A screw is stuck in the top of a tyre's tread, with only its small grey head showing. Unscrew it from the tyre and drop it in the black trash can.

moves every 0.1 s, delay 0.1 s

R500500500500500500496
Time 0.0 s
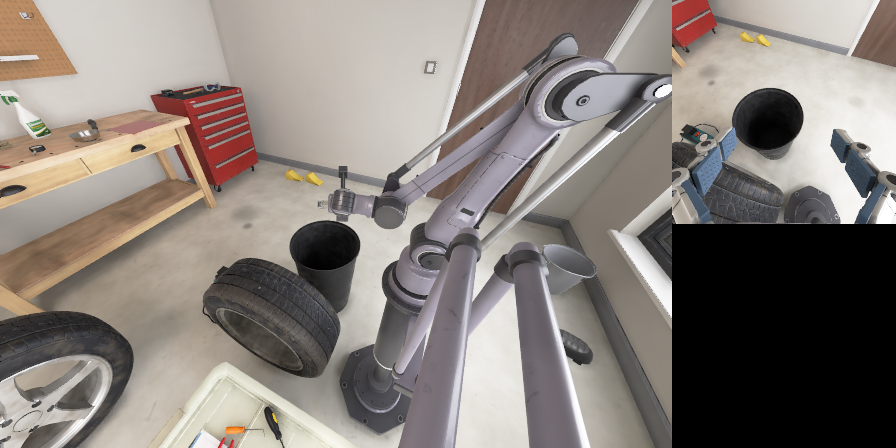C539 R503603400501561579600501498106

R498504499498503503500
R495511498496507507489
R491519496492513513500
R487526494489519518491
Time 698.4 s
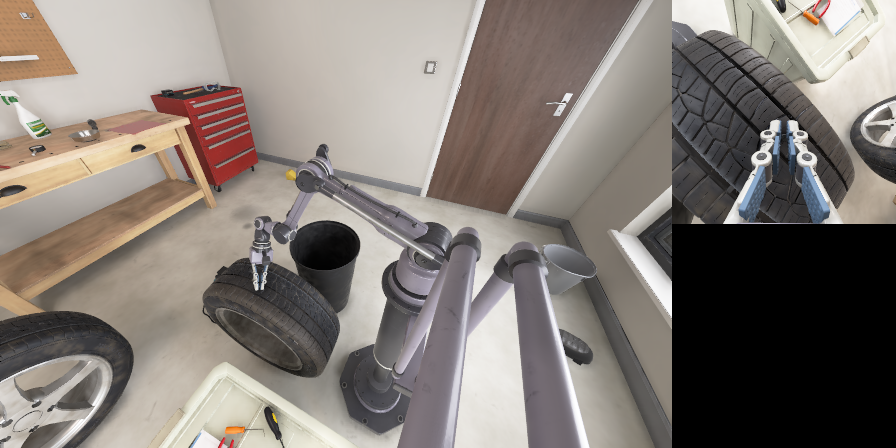C539 R426677375488586451412468464006

hold
hold
R501510501502492498500
R501511501503485497500
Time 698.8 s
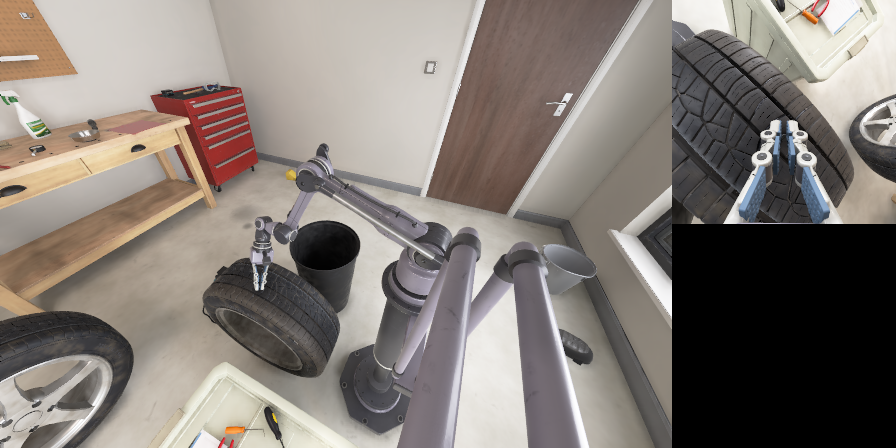C539 R426677375487586451412467465006

R501511501504482497500
R501511501504481498500
R501511502504481498500
R501511502504482498500
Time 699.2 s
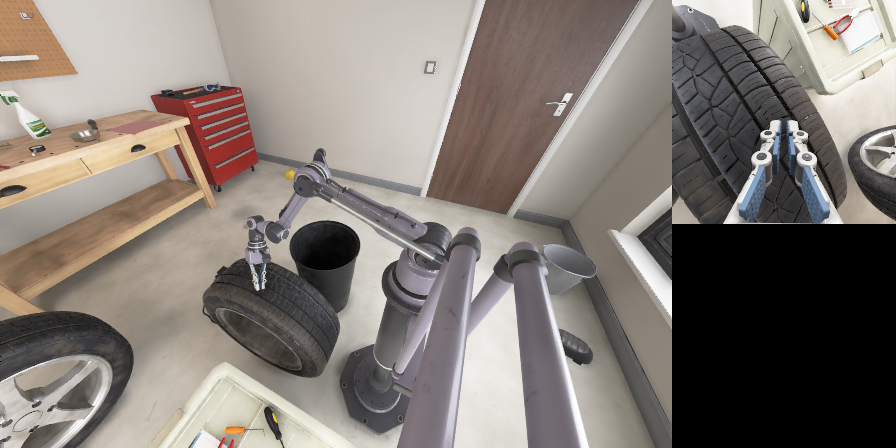C539 R426677376501588452423470443006

R501511502503489498500
hold
hold
R501511501503492499500
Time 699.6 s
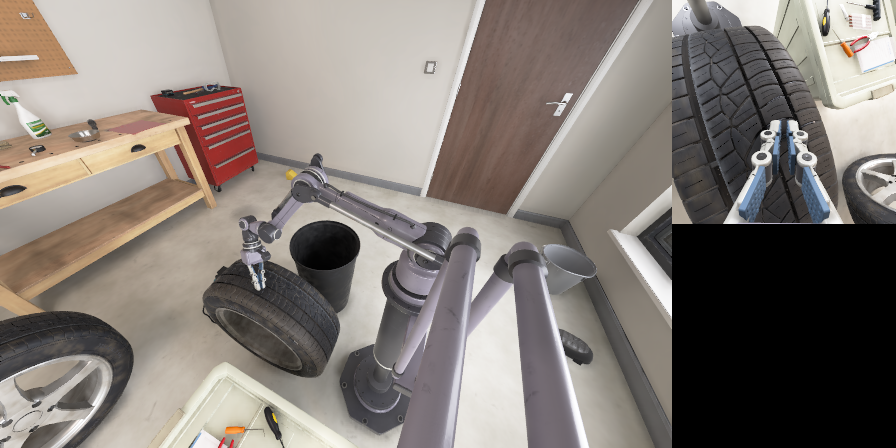C539 R426677376510588454433472431006

R502511501504484499500
R500500501500501500500
hold
R498501501501500501500
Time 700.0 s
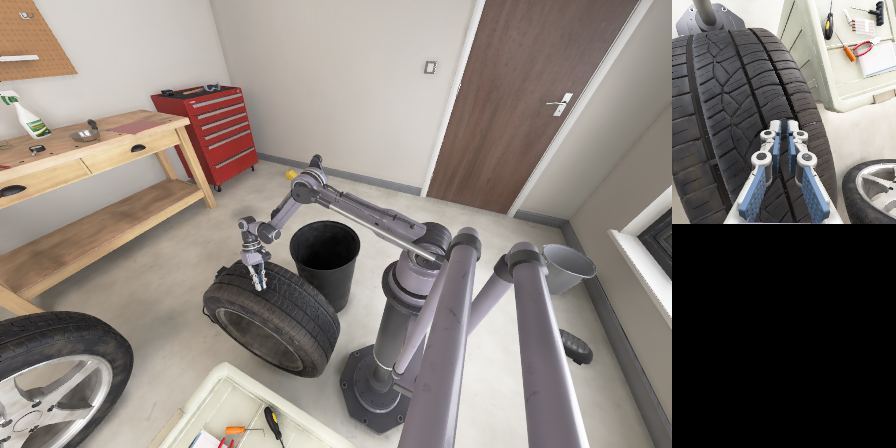C539 R427677376512588454435472429007

hold
hold
R500500501501500500510
R500498501501501500506
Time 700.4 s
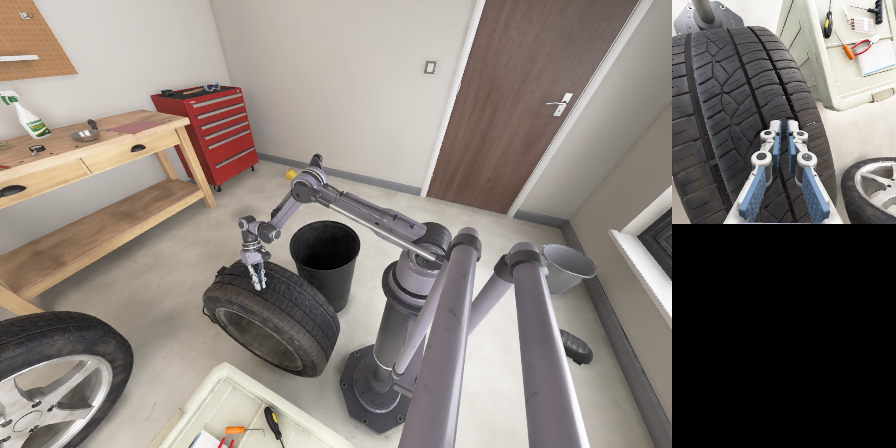C539 R426677376511588454435472429007

R501496500500505500500
R503496499500510501500
R503497499500513501500
R502499500499513500500
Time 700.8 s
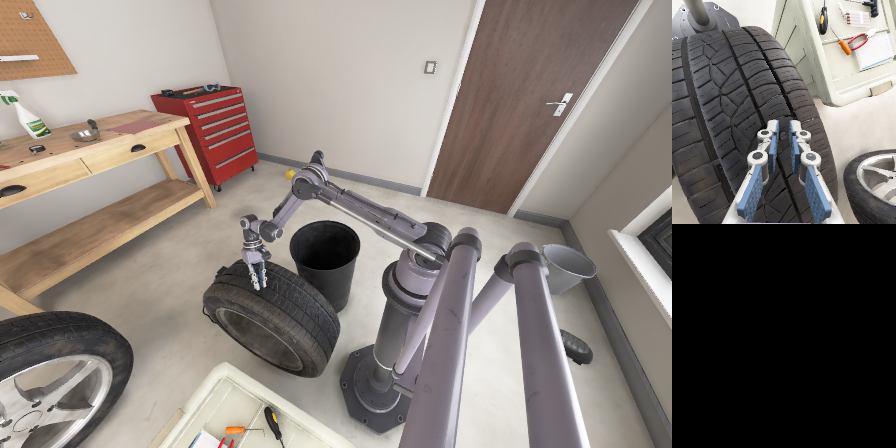C539 R427676376507589454430472434013

R501500500499508500500
R500502500
hold
hold
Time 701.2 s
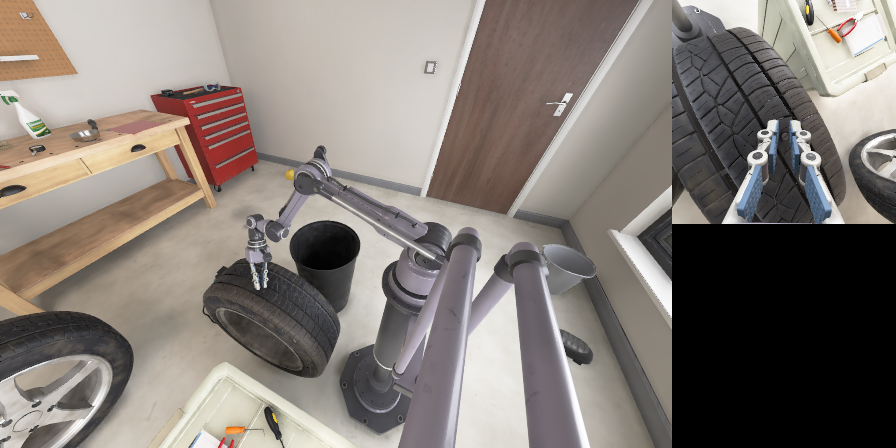C539 R428676376501588453422471444013

hold
R500500500500500500496
hold
hold
hold
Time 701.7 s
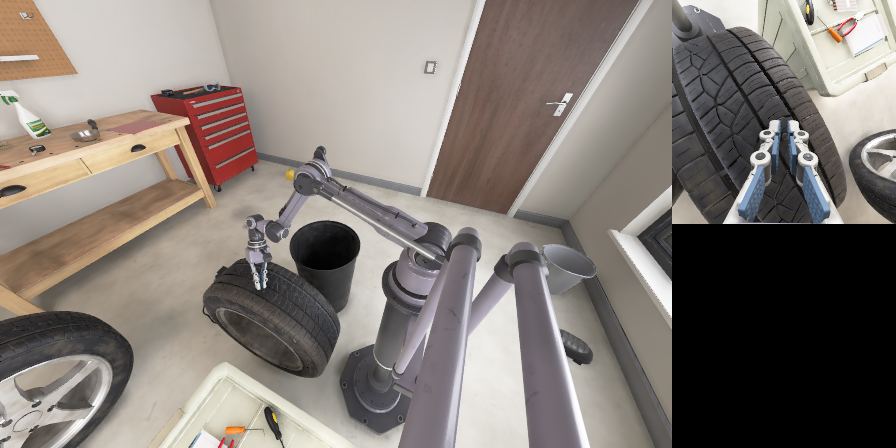C539 R428676376501588453423471444008

hold
R500500500500502499500
R500500500501503498500
R500501499
R499501498
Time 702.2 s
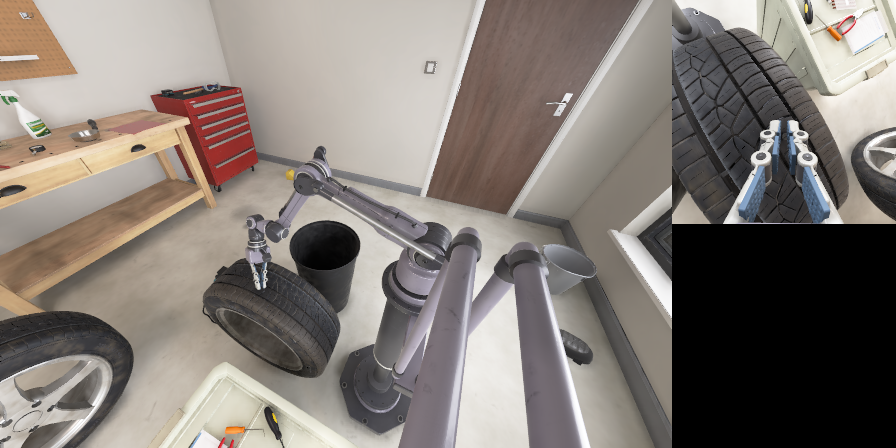C539 R428676376501588453421472446007

hold
hold
hold
R501499501
R501499502
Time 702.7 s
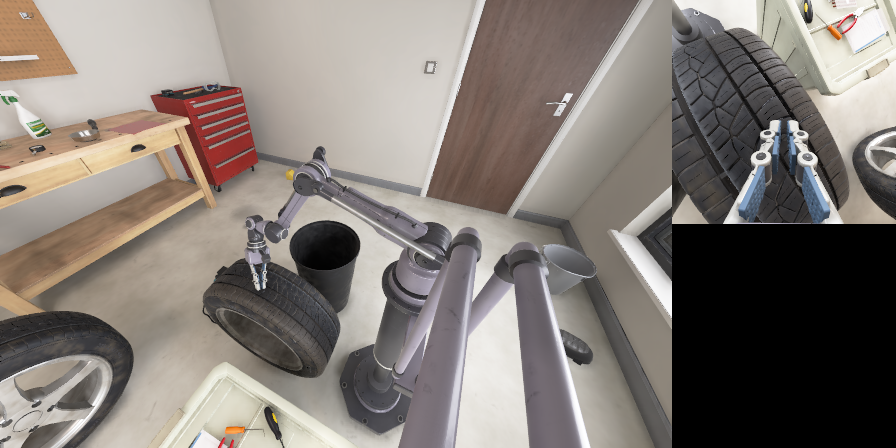C539 R427676375501589454421473446007

R500500501
R499501499
hold
hold
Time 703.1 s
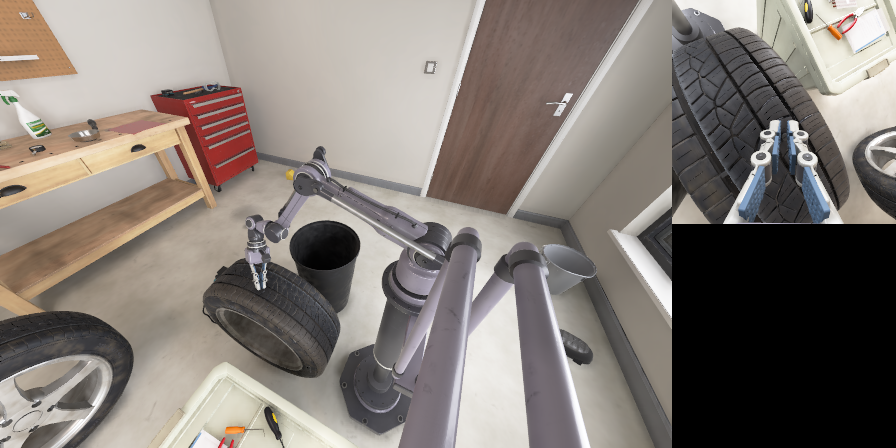C539 R427676375501589454421473446007

hold
R501500501
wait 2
R499500499
hold
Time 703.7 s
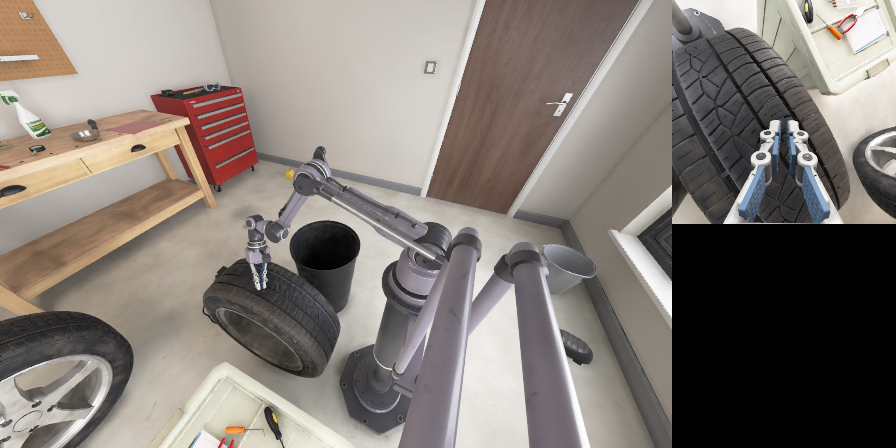C539 R428676376501589454421473446007

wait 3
R500501500
R500502500
R500502500
R500502501
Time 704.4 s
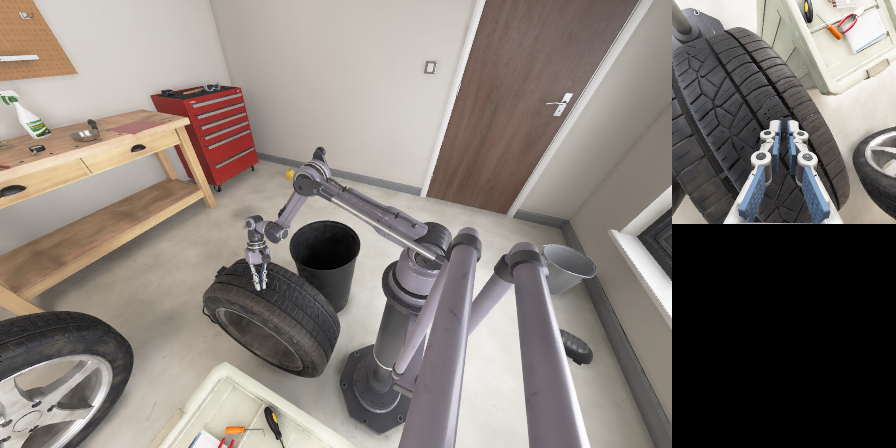C539 R427676375501589454421473446007

R500504501
R500505502500500500500
R500506502
hold
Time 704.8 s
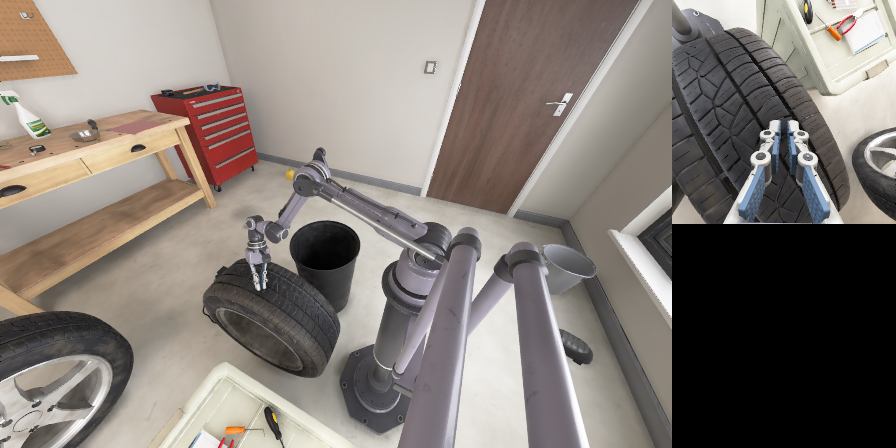C539 R427677376501588453421472446008

hold
R500501501501500500505
R500498500
R499497500501500500496
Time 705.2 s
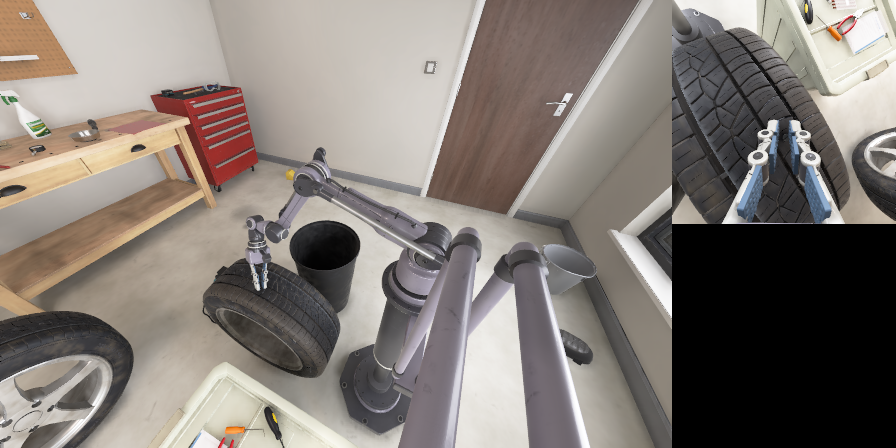C539 R427677376501588453421472445013

R500498500
hold
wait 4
R500501499
hold
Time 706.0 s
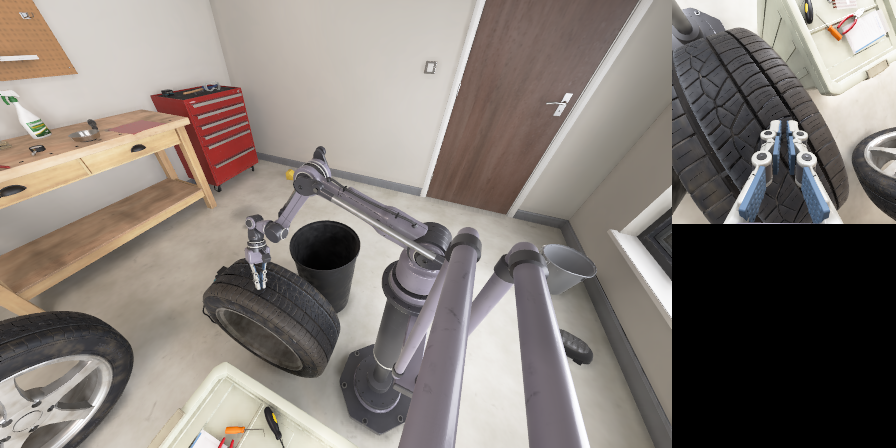C539 R427676376501589454421473445006

hold
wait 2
R500499501
hold
R499500499
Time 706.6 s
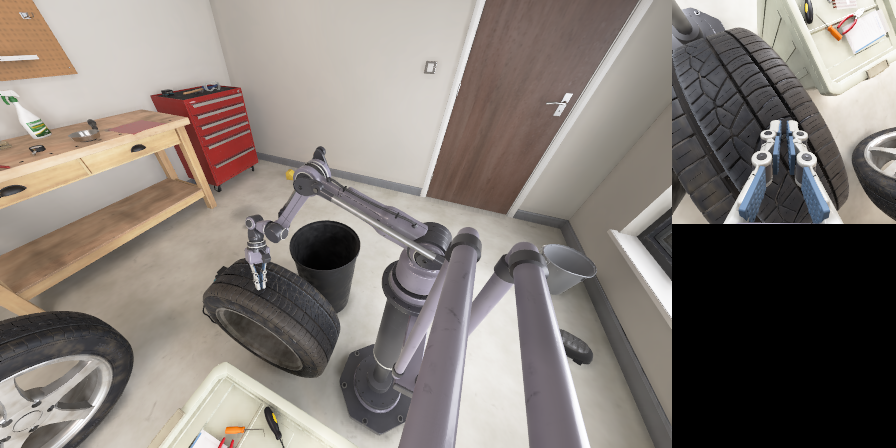C539 R427676376501589454421472445006

R499501499
hold
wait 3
R500501500
R500502500
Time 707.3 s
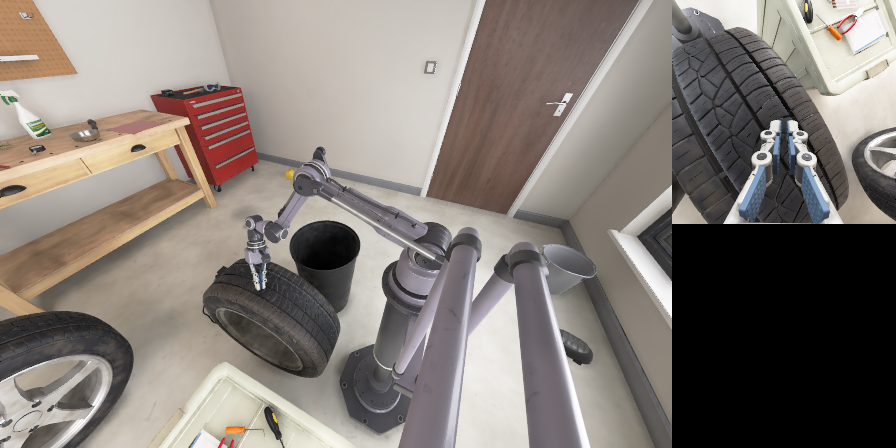C539 R427676375501589454421472445006

R500502500
R500503501
R500504501
R500505502
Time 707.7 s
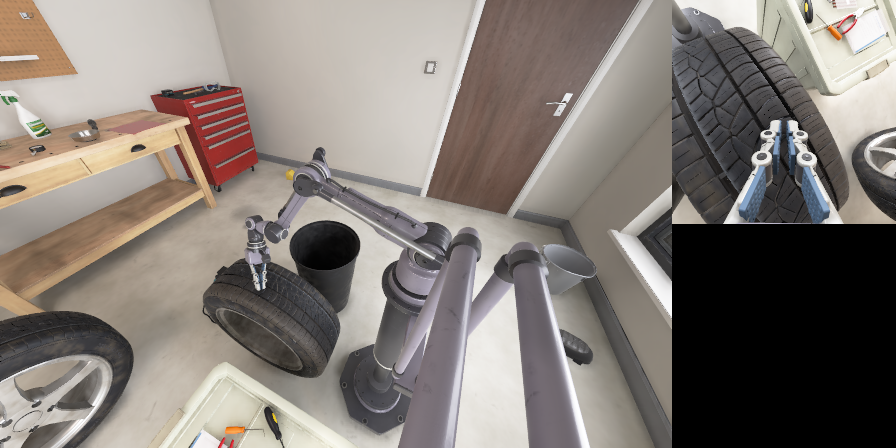C539 R427677375501588453421472445006

R500506502
hold
R500506502501501499500
hold
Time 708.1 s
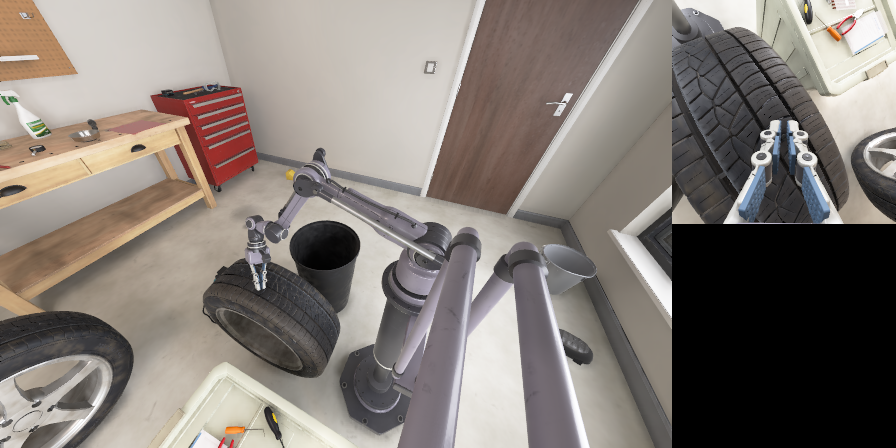C539 R427677376501588453421472445007

hold
R500501501
R500498500
R501498501
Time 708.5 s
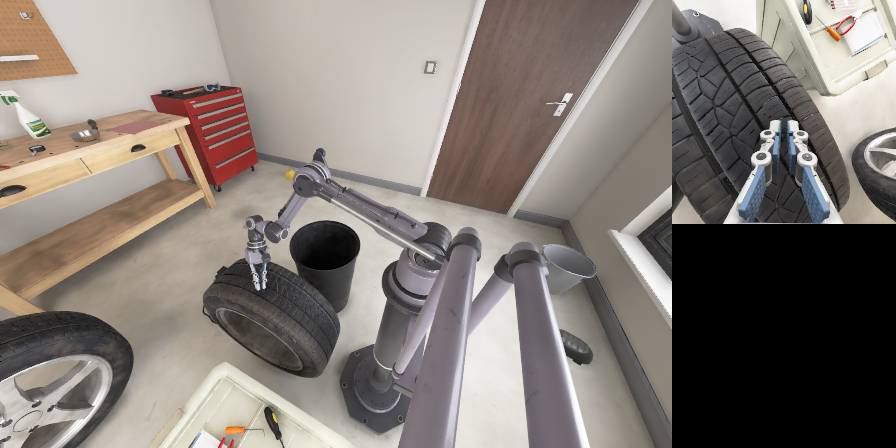C539 R427677376502588453421472446007

hold
R500500499
hold
hold
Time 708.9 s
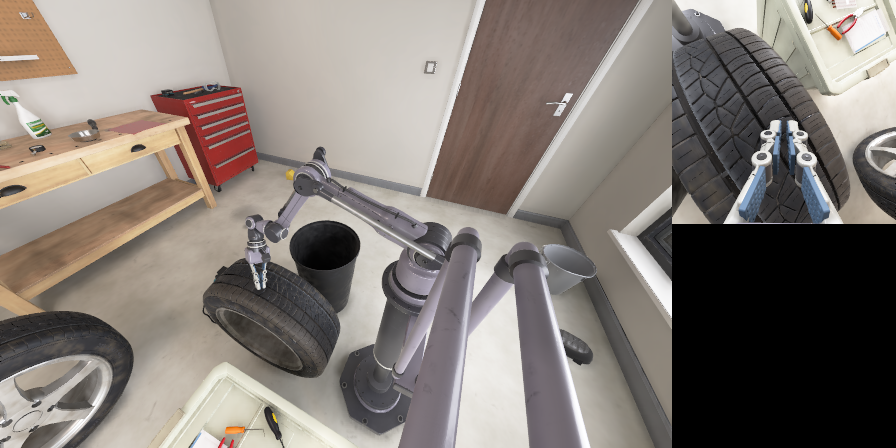C539 R427676376502588453420473446006

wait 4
R500500499
hold
hold
hold
R500500501
R500500502
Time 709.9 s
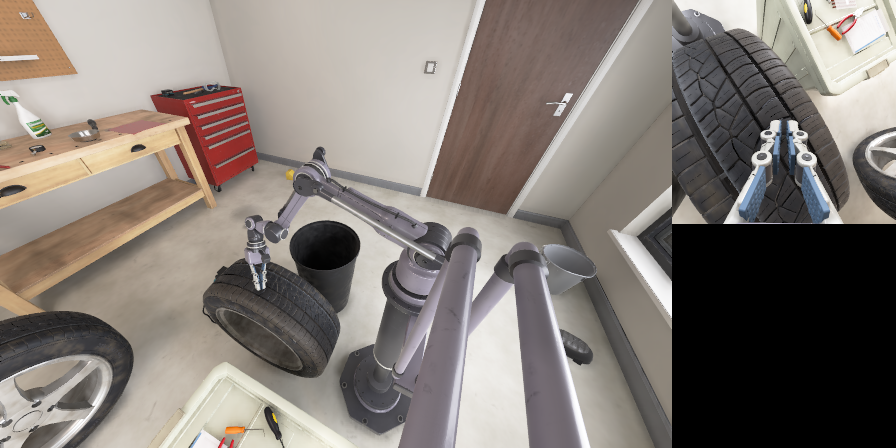C539 R427676375502588453420473446006

R500500501
R499500499
hold
hold
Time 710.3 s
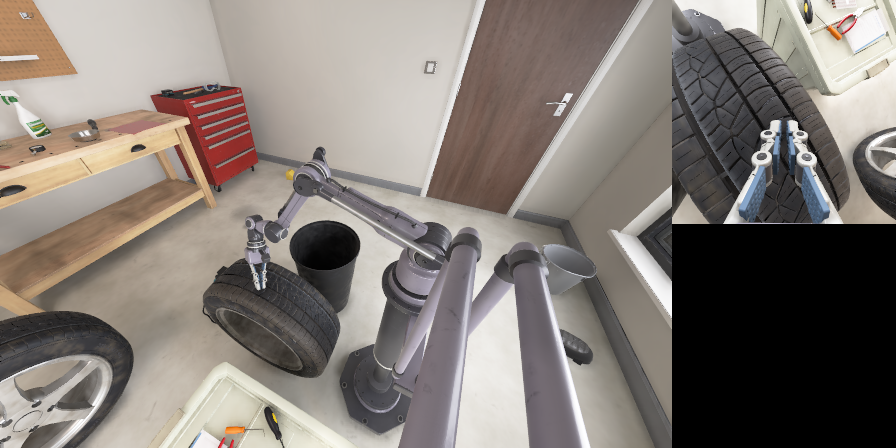C539 R427676375502588453420473446006

hold
R500501500
R500502500
R500502500
R500502500
R500503501
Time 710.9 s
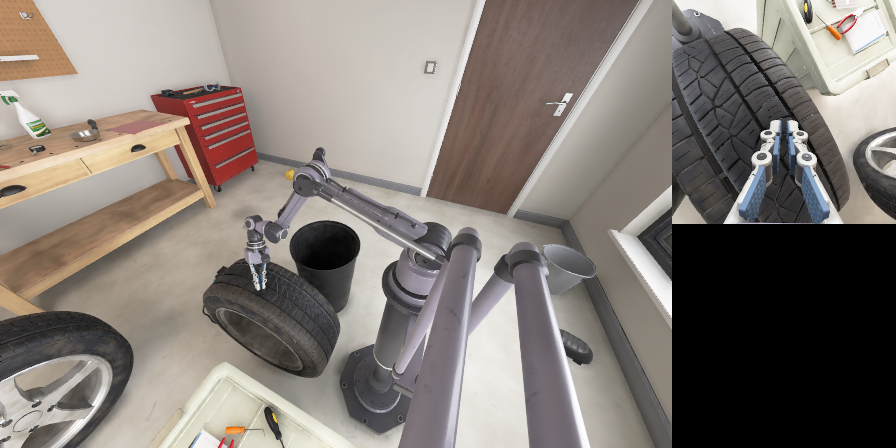C539 R427676375502588453420473446006

R500504501
R500505502
hold
R500505502
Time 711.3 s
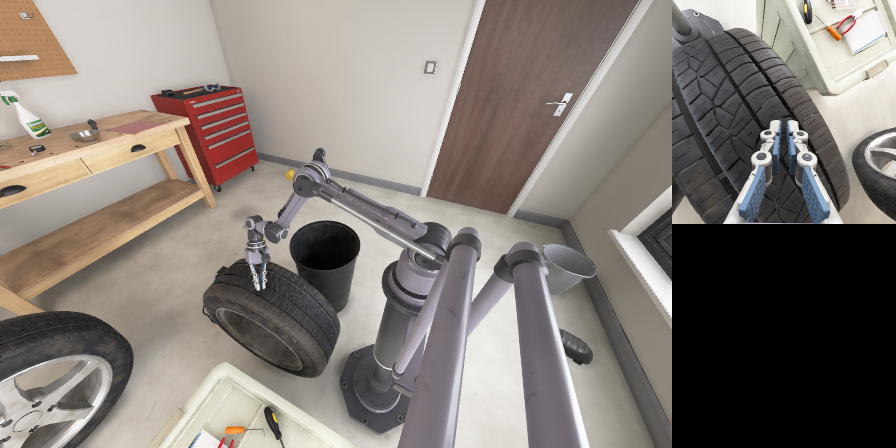C539 R427677376502588453421472446007

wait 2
R500503501501500500506
R500501501
R500499500
R500497499
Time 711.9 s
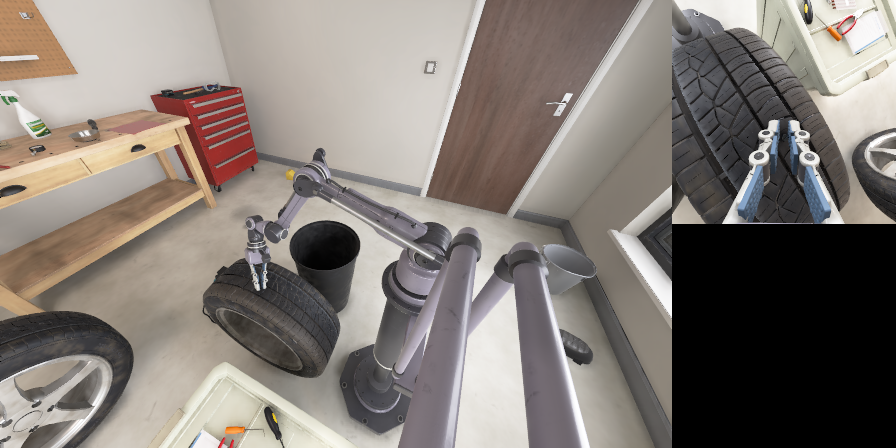C539 R427677376502588453421472445013

R501496499
R502497500
hold
R501501500
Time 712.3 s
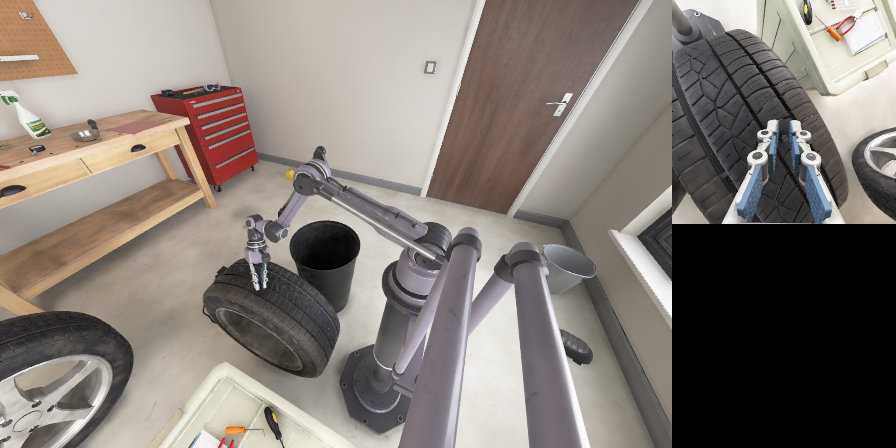C539 R427675375502588453421473445013

R500502500
hold
hold
hold
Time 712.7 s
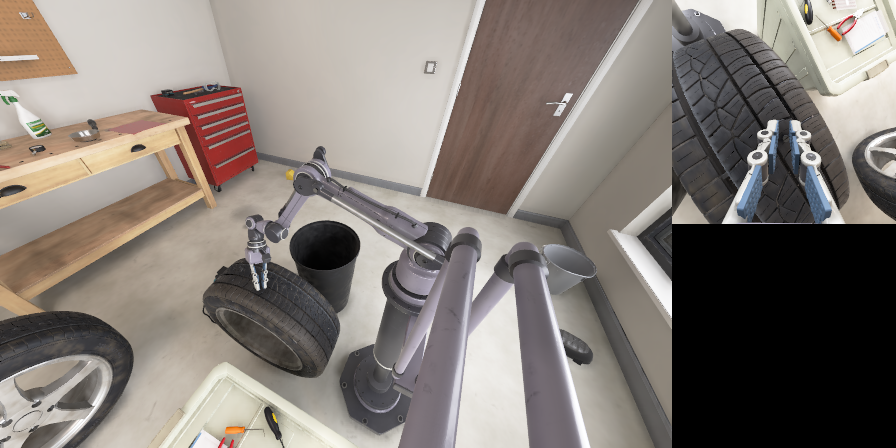C539 R428676375502588453421473445013

R500500500500500500496
hold
hold
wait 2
R499500501
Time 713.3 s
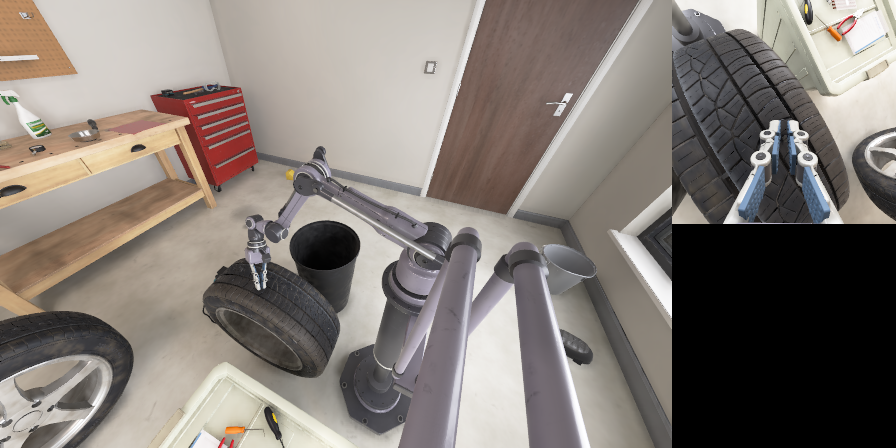C539 R428676375502588453421473445008

R498500501
hold
R499500499
hold
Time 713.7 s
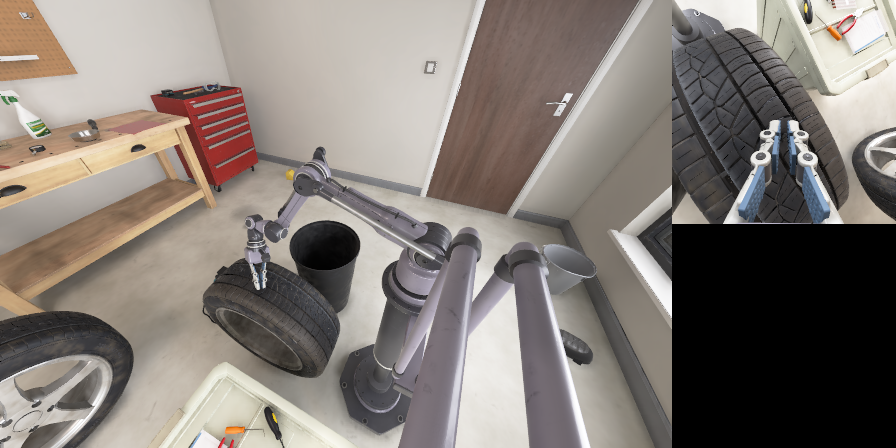C539 R427676376502588453421473445008

hold
hold
R501500501
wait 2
R500501499
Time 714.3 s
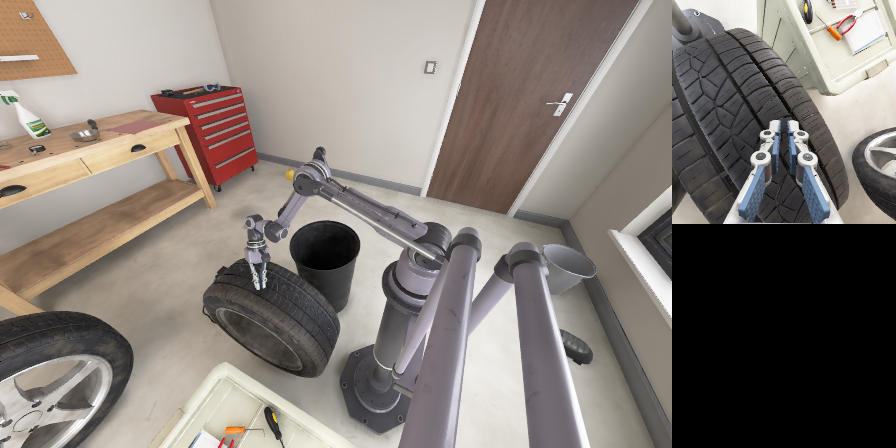C539 R427676376502588453421473445008

hold
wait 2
R500500501
R501499502
R500500501
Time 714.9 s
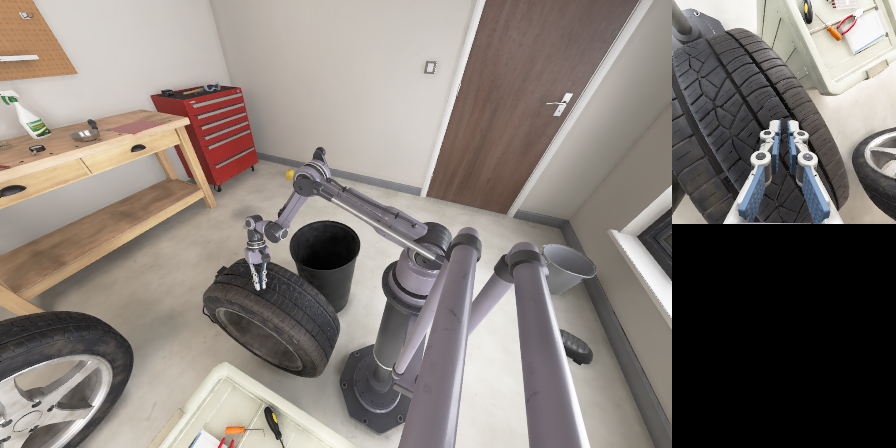C539 R427676375502588453421473445008

R500500499
hold
R500500499
hold
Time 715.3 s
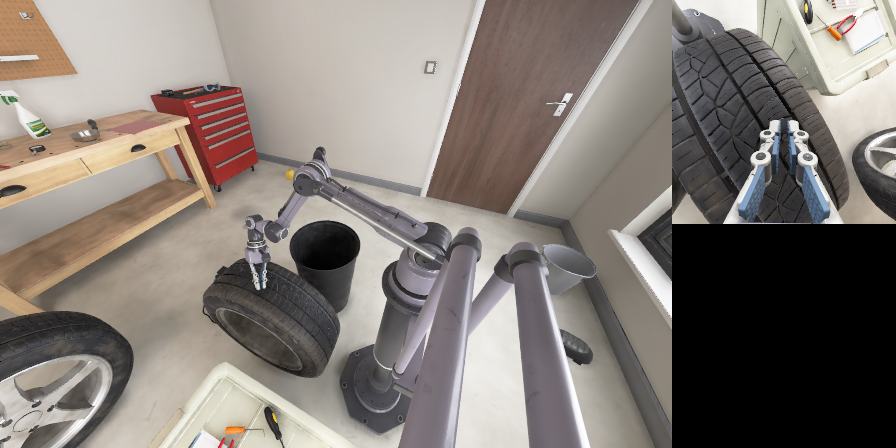C539 R427676376502588453421473445008

hold
R500500501
R500500502
R500500501
R499500499
hold
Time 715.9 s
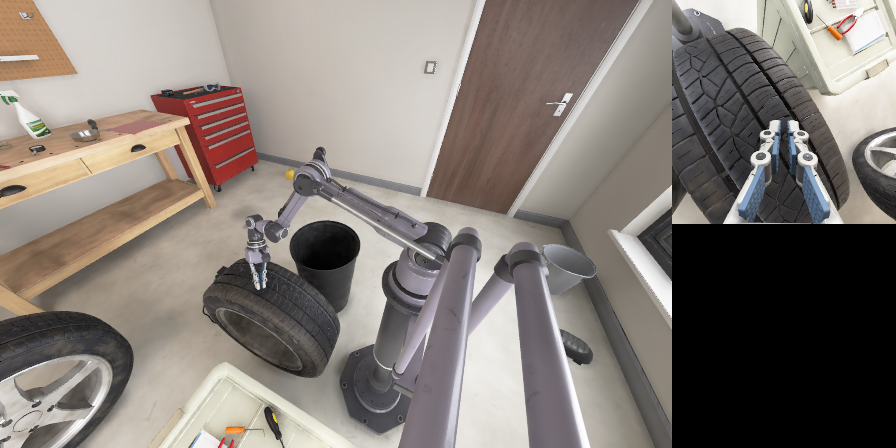C539 R427676376502588453421473445008

R500501499
hold
R500500500
hold
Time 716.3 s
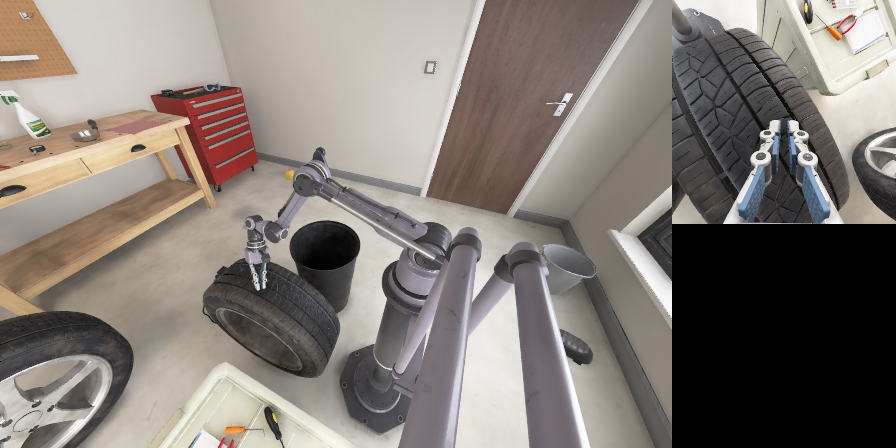C539 R427676375502588453421473445008

hold
R500501500
hold
R500502500
R500503501
R500504502
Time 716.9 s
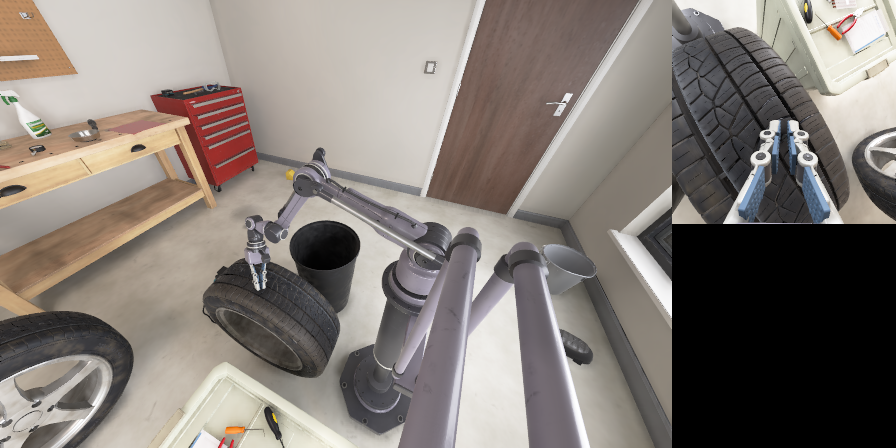C539 R427677376501588453421472445008

R500505502
R500505502
hold
hold
R500501501501501500505
